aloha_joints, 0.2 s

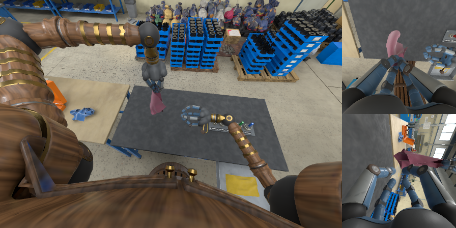R joints 93 34 -115 112 99 -56 -29, 513 -23 1042, 12 96 -25, 72 9 69, 32, tips 0 -26 179, 26 0 179, 0 26 179, -26 0 179. L joints 49 98 -91 124 96 -85 -147, 555 162 1238, 0 0 -100, 75 -66 0, 0, tips 0 6 182, 13 1 184, 0 -11 184, -12 -4 181. Torso joints 515. Base. Camera 102 10 1743, 50 8 -86, 15 -99 0
[0.855, 1.712, -1.584, 2.161, 1.682, -1.480, -2.557, 0.00, 0.000, 0.006, 0.182, 0.013, 0.001, 0.184, 0.000, -0.011, 0.184, -0.012, -0.004, 0.181, 1.626, 0.598, -2.010, 1.959, 1.734, -0.980, -0.502, 0.17, 0.000, -0.026, 0.179, 0.026, 0.000, 0.179, 0.000, 0.026, 0.179, -0.026, 0.000, 0.179, 0.515, 0.000, 0.000, 0.000]

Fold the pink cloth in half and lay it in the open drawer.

[0.854, 1.712, -1.583, 2.159, 1.683, -1.481, -2.560, 0.00, 0.000, -0.015, 0.171, -0.019, 0.000, 0.164, 0.000, 0.020, 0.165, 0.014, 0.000, 0.165, 1.462, 0.581, -1.852, 1.910, 1.727, -1.093, -0.484, 0.17, 0.000, -0.026, 0.179, 0.026, 0.000, 0.179, 0.000, 0.026, 0.179, -0.026, 0.000, 0.179, 0.514, 0.000, 0.000, 0.000]
